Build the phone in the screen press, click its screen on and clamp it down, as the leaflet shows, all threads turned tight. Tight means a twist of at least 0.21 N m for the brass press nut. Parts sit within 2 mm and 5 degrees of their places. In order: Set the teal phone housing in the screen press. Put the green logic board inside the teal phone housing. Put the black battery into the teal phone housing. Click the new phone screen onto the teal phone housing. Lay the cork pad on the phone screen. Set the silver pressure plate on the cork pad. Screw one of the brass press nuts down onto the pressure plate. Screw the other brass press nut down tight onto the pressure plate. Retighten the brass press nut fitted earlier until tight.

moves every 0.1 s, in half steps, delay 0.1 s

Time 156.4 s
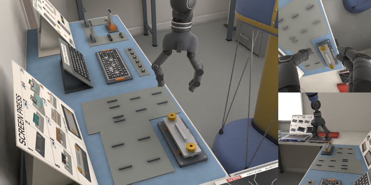C535 R525633461490598483598507484079t500449677i515550678m485550678e492513571

R540458560481498511500e485474569
R530466546486498507500e492478552
R519478529489500505500
R510488514
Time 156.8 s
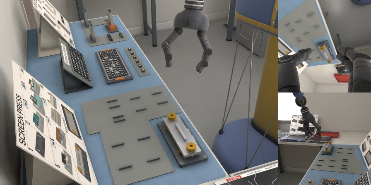C535 R532625473483594470598513483079t500449677i515550678m485550678e490507583

R505496503
hold
hold
hold
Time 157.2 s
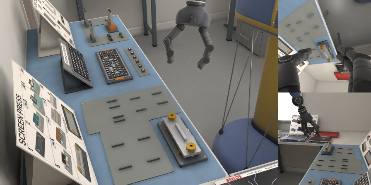C535 R532624474482593469598513483079t500449677i515550678m485550678e490507583

hold
hold
hold
hold
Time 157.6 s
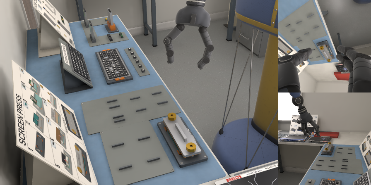C535 R532624474482593469598513483079t500449677i515550678m485550678e490507583

hold
hold
hold
